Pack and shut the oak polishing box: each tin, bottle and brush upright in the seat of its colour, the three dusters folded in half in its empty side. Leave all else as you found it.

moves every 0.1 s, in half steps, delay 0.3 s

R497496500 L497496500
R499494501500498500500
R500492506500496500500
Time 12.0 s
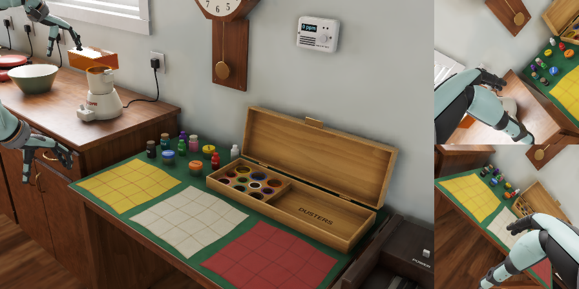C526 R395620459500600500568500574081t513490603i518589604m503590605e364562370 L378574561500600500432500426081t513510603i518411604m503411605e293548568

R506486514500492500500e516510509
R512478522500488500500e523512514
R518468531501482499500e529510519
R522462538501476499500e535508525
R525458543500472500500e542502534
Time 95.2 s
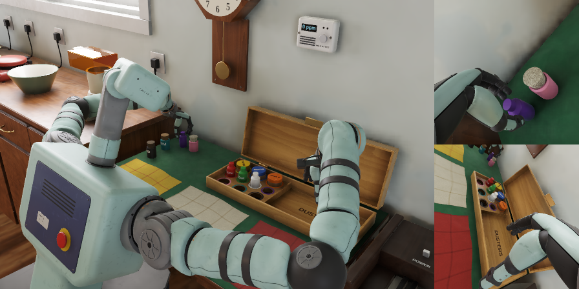C526 R551632462500600500494500600081t513490603i518589604m503590605e532613374 L460670617500600500430500429039t512487604i518434605m504435605e374627573

Lt501497500i500502500m500503500
Lt501492500i500508500m500508500
Lt500488500i500511500m500512500
Li500511500
Lt500498500i500501500m500500499
Lt501493498i500501499m500501498
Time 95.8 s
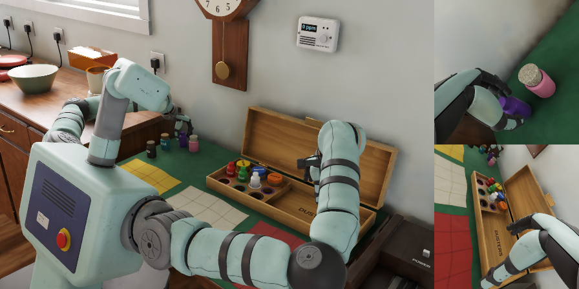C526 R551632462500600500494500600081t513490603i518589604m503590605e532613374 L460671617500600500430500429035t513484604i518437605m504437605e374628573

Lt501489497i499502499m500502498
Lt501492498m500502499
Lt500492498i500505499m500505499
Li500506499
hold
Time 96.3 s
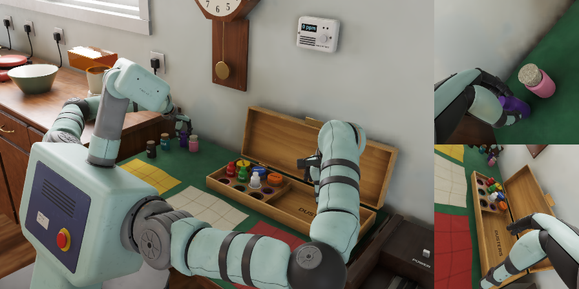C526 R551632462500600500494500600081t513490603i518589604m503590605e532613374 L460671617500600500430500429024t513478604i518442605m504441605e374628573

hold
L499490499
L499480499
L497466497
L497454497
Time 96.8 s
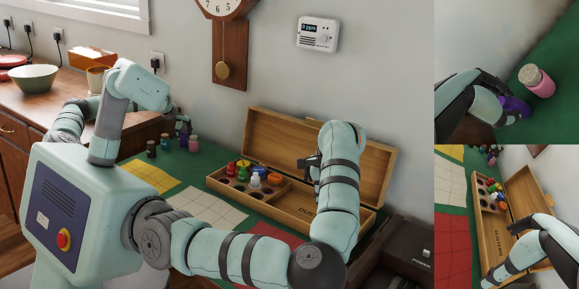C526 R551632462500600500494500600081t513490603i518589604m503590605e532613374 L460671617500600500430500429023t513478604i518443605m503442605e374628573

L497438500e510474501
L500426497
L508430486500502500500
L518442470500506500500
L527464454500512500500t500490498
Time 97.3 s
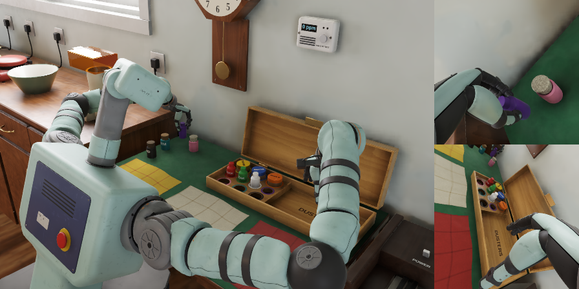C526 R551632462500600500494500600081t513490603i518589604m503590605e532614374 L460660617500600501430500429023t513479604i518443605m503442605e374624573

L534484444500518500500t500489498i500506499m500505499
L536494438499520499500t500487497i500507498m500506499
L539496435499520499500t500492498i500504499m500504499
L541496434500518500500
L541496434500518500500t500491498i499505499
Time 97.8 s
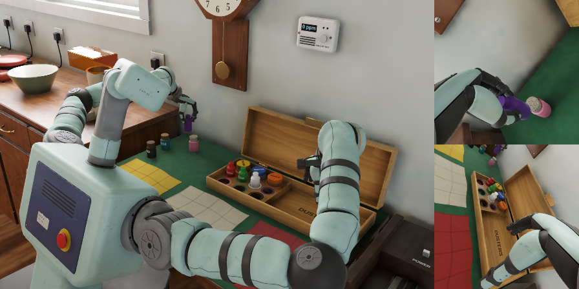C526 R551632462500600500494500600081t513490603i518589604m503590605e532614374 L467650606500600501423500437023t513478604i518443605m503442605e377619573

L539498432500520500500
L539496432499520499500t500492498i499504499
L539496435497520500500t500491498i500505499m500505499
L539496435499520501500i500504499m500504499
L542496435500520500500
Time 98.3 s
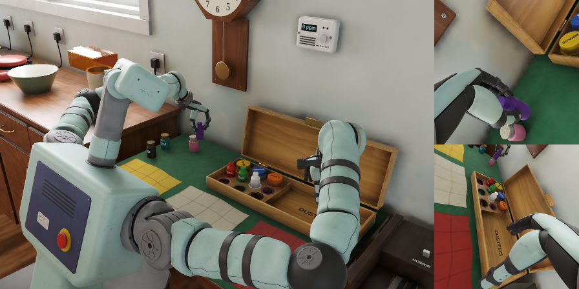C526 R551632462500600500494500600081t513490603i518589604m503590605e532614374 L479650588500600501412500452023t513479604i518443605m503442605e384620574

L544496437499518499500
L545496438499518499500
L545496438499520499500
L545498441500518500500
L548496443501516499500
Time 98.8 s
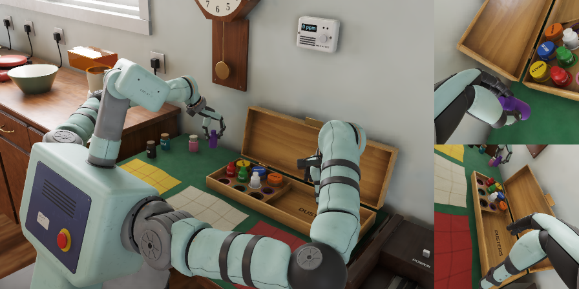C526 R551632462500600500494500600081t513490603i518589604m503590605e532614374 L492650571499600500405499468023t513479604i518443605m503442606e396621574

L549496442500516497500
L551498443499516499500
L551498446500516500500
L551498446500518500500
L552496445500518497500t500492498
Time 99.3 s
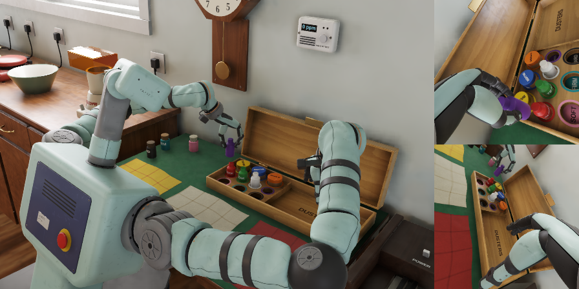C526 R551632462500600500494500600081t513490603i518589604m503590605e532614374 L506650555500600500401500485023t513479604i518443605m503442606e411622570

L554496446500516497500t500491498i500505499m501505498
L552496448500516500500t500489497i500506498
L551496446500518500500t500488497m501506498
L547500451500518497500t500487497i499507498
L541504456500518497500
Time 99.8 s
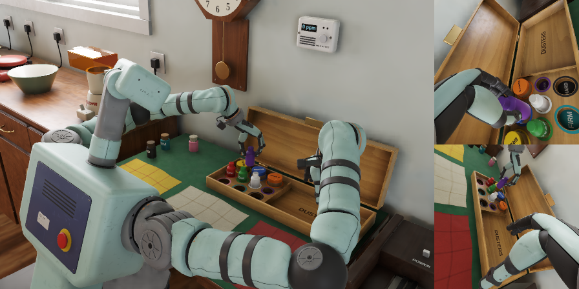C526 R551632462500600500494500600081t513490603i518589604m503590605e532614374 L522650540499600500400499501023t513479604i518443605m503442605e428623562

L530526465500512497500
L521548475t501490497i500505499m500505498
L508552488t501491498i500504499
L500544497t501492498m500504499
L497530500500500500500
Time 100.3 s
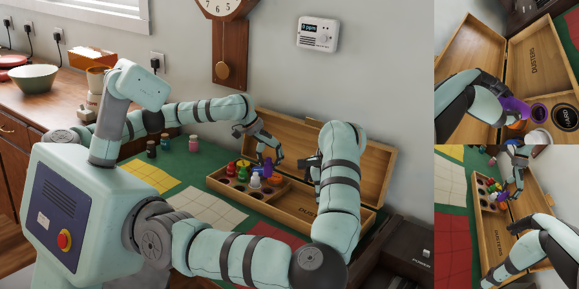C526 R551632462500600500494500600081t513490603i518589604m503590605e532614374 L534654529500600500401500515023t512478604i517444605m504442605e441625552

L496518499
L496506499
hold
hold
hold
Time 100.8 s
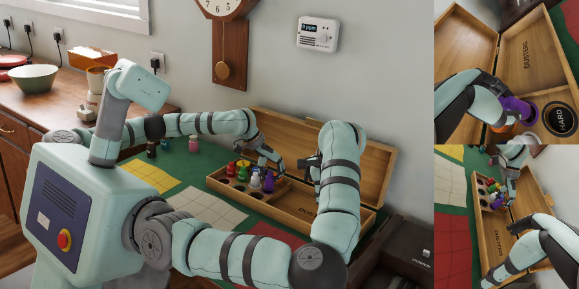C526 R551632462500600500494500600081t513490603i518589604m503590605e532614374 L535664528500600500401500515023t513479604i518443605m504442605e441632551

hold
L494500500e500498500
L492504500
L492504500
L493506499
L496506499
L499508499
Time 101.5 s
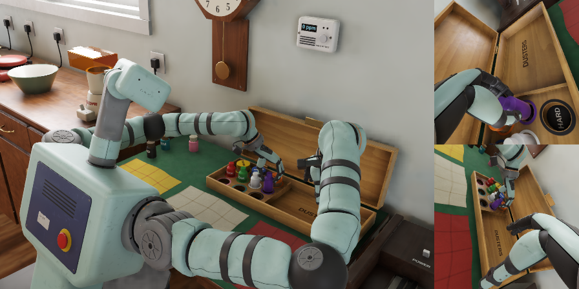C526 R551632462500600500494500600081t513490603i518589604m503590605e532614374 L534665528500600500401500515023t513479604i518443605m504442605e441632552

L499508499
L496506499
L496506499
L497506500
L497504500
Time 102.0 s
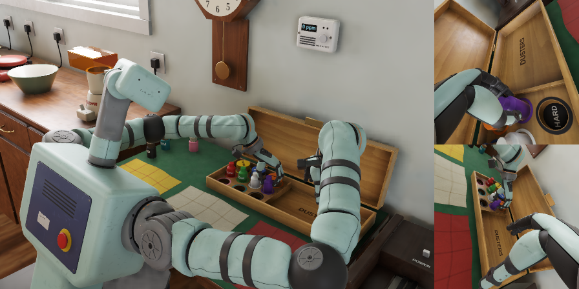C526 R551632462500600500494500600081t513490603i518589604m503590605e532614374 L534668528500600500401500515023t513479604i518443605m504442605e440633552

hold
hold
Lt500494499i500503500m500503499
L497498500t500498500i500501500m500501500
Lt500501500i500499500m500499500
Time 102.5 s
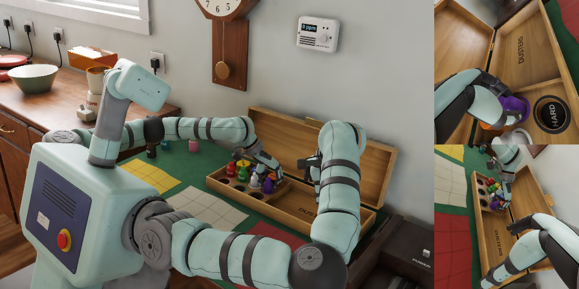C526 R551632462500600500494500600081t513490603i518589604m503590605e532614374 L534670528500600500401500515024t513479604i518443605m504442605e440634552

Lt500501500m500498500
Lt500502500i500498500m500498500
Lt500502500i500497500m500497500
Lt500505500i500495500m500495500
Lm500496500
hold
Li500498500
hold
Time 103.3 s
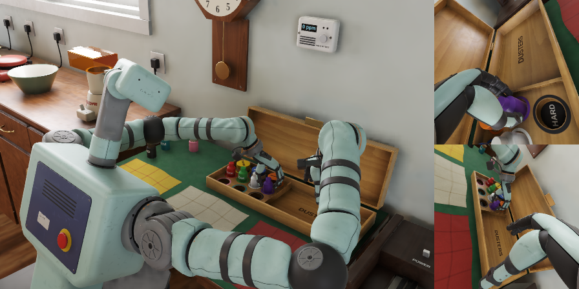C526 R551632462500600500494500600081t513490603i518589604m503590605e532614374 L534670528500600500401500515033t513483605i518439605m503437606e440635552

L497490500
L497484500
L496474499
L496464499
L497460500
L497464500
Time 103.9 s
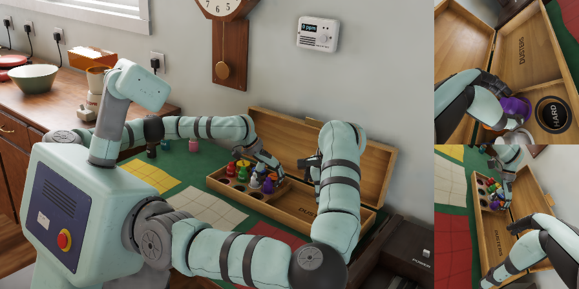C526 R551632462500600500494500600081t513490603i518589604m503590605e532614374 L534668528500600500401500515037t513485605i518436605m503436606e440634552

L496470499
L497478500
hold
hold
L496496499
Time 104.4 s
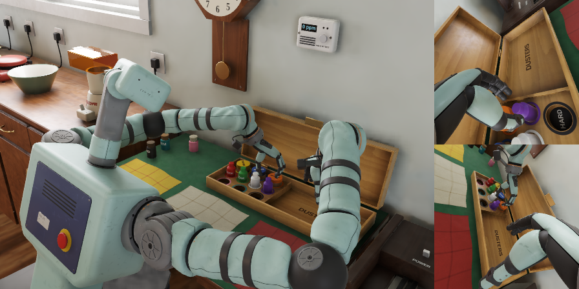C526 R551632462500600500494500600081t513490603i518589604m503590605e532614374 L533660528500600500401500515037t513485605i518436605m503436606e441629552

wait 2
L494492503
L490486510
L482480519
L474474528
L463476542500502500500
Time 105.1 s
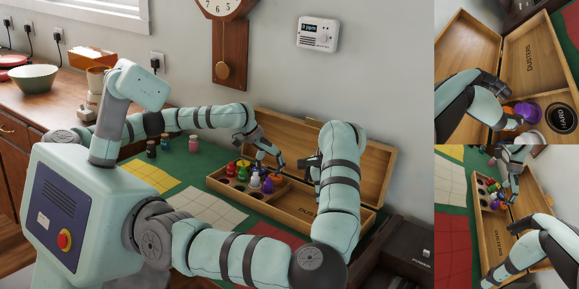C526 R551632462500600500494500600081t513490603i518589604m503590605e532614374 L533658528500600500401500515037t513485605i518436605m503436606e441628552

L455480556t500501500i500499501m500499500
L449488562500502500500
L449496562500504500500t500502500i500499500
L449498562500504500500m500499500
L449498562i500499500m500499500
